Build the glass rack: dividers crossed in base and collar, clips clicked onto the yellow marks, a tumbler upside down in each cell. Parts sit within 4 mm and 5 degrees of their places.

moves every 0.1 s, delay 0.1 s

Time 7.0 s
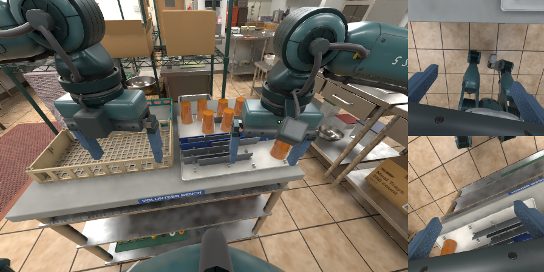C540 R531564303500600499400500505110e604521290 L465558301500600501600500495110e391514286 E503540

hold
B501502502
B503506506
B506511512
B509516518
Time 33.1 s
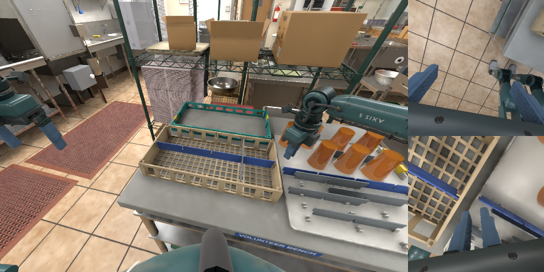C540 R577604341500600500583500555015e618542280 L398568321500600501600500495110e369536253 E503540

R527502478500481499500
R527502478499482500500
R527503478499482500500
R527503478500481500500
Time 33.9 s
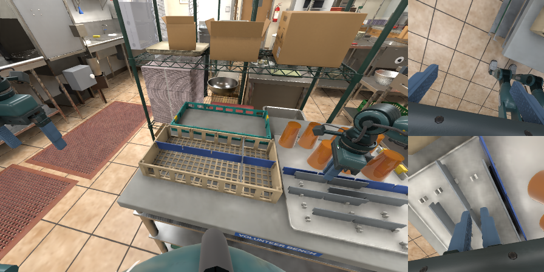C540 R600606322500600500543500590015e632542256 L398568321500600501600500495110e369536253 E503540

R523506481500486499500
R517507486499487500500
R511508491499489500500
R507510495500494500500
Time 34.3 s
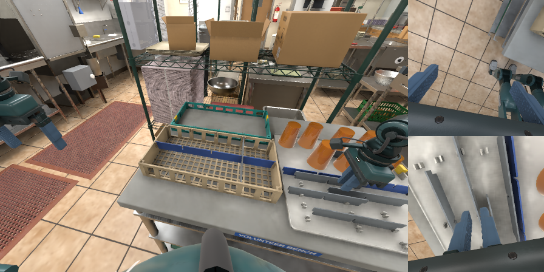C540 R608609315500600500524500597015e634543246 L398568321500600501600500495110e369536253 E503540

R504510497500498500500
R502506499
hold
hold
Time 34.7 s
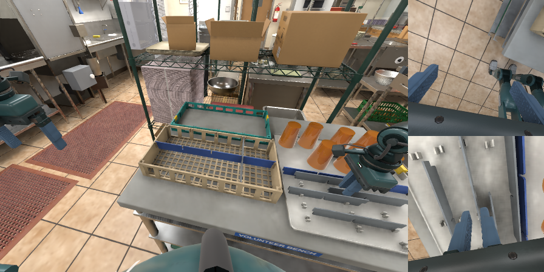C540 R610612314500600500520500598015e635543245 L398568321500600501600500495110e369536253 E503540

R499507500
R499515501
R499521501
R499521501
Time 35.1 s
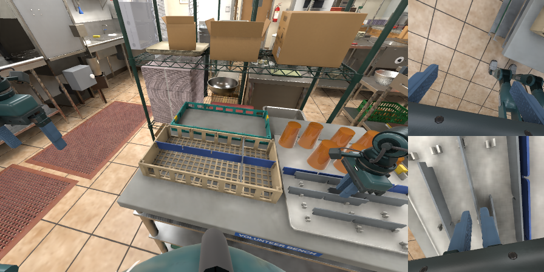C540 R610617314500600500521500598015e635544246 L398568321500600501600500495110e369536253 E503540

R500520500
R501517500
R500510500
hold
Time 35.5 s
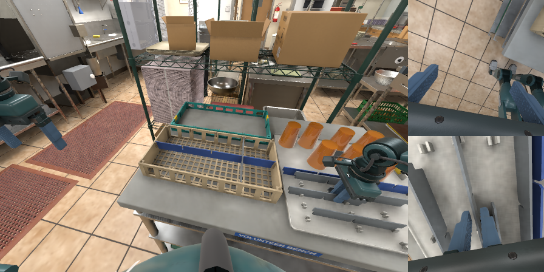C540 R610625314500600499521501598015e634546248 L398568321500600501600500495110e369536253 E503540

hold
R500499500501500500485
hold
hold
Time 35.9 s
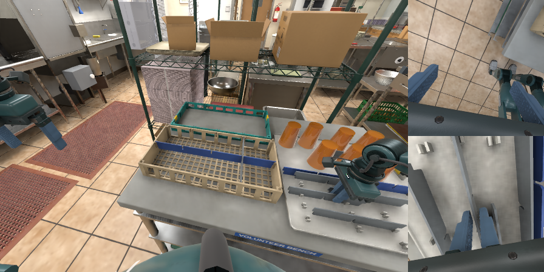C540 R610625314500600500521500598008e634546248 L398568321500600501600500495110e369536253 E503540

hold
hold
hold
R500493500
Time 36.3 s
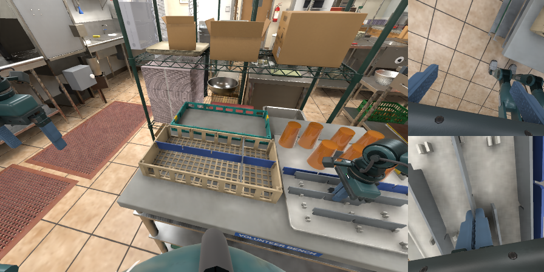C540 R610625314500600500521500598002e634546247 L398568321500600501600500495110e369536253 E503540

R500483500
R498471500
R496462501
R491458503e500490502
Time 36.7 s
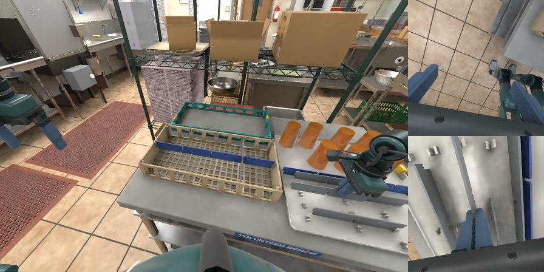C540 R609616314500600501521499598002e634544246 L398568321500600501600500495110e369536253 E503540

R485461505499501500500e499490507 Le501497499
R483471506499504500500
R483480506500508500500
R479485507500512500500
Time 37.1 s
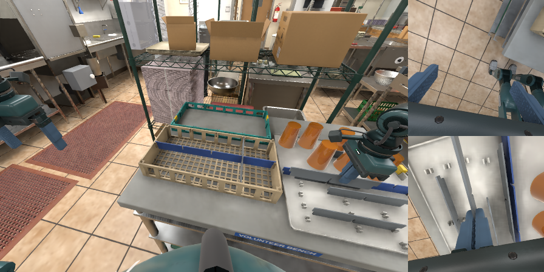C540 R603601317500600500525500597002e634541248 L398569321500600501600500495110e369536253 E503540

R474488509500516500500
R467492512500518500500
R462495513500519500500
R459499514500519501500e486496532
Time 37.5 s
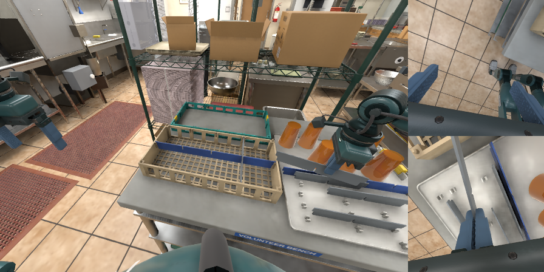C540 R590596321501600500547500588002e632540256 L398568321500600501600500495110e369536253 E503540

R458501515500519501500
R457501516500520500500
R456502515500520500500
R457502515501519501500
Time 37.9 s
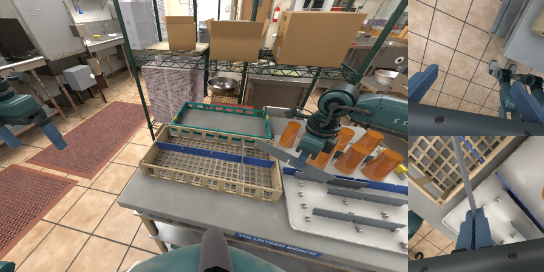C540 R572596327501600499571500571002e624539271 L398568321500600501600500495110e369535253 E503540

R457502515501519501500
R456501515500519500500e472497531
R457501515500519500500
R457501515500520500500
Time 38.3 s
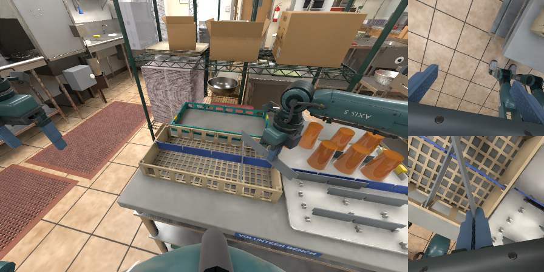C540 R553597334501600499588500548002e613539285 L398569321500600501600500495110e369536253 E503540

R457502515500520500500
R457502515500519500500
R456502515500518501500
R453502516501518501500
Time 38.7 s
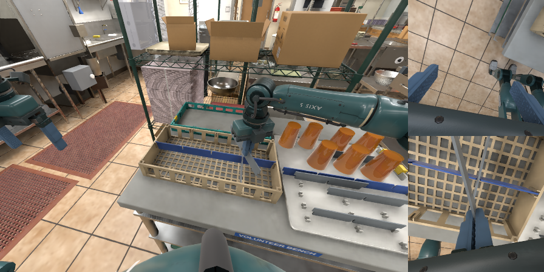C540 R534598340501600499598499520002e597539297 L398569321500600501600500495110e369536253 E503540

R451503517501517500500
R453505516500517500500
R460507514500517500500
R472507510501515500500
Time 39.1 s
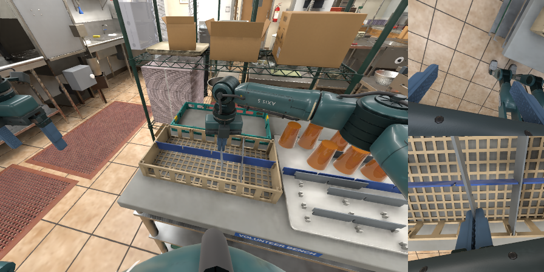C540 R514600347501600498600499494002e578541305 L398569321500600501600500495110e369536253 E503540

R483507506501512500500
R491508504501508501500
R495508502500504501500
R498505501
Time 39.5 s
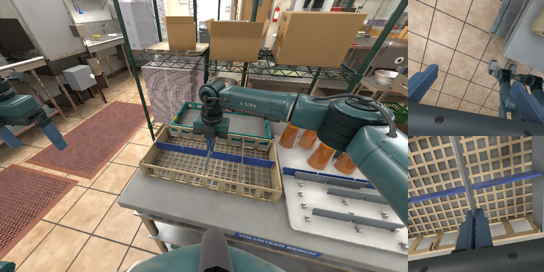C540 R507604350500600499598500478002e568543307 L398569321500600501600500495110e369536253 E503540

hold
hold
hold
R501504499
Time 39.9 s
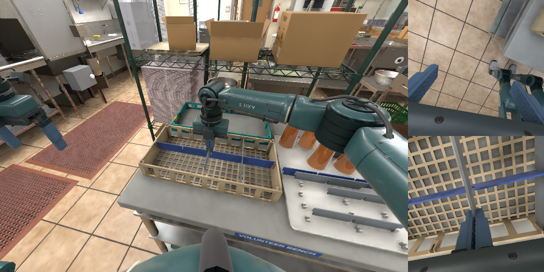C540 R506604350500600499597500477002e567543307 L398569321500600501600500495110e369536253 E503540

R502509499501500499500
R501512499
R500511499
R500511500
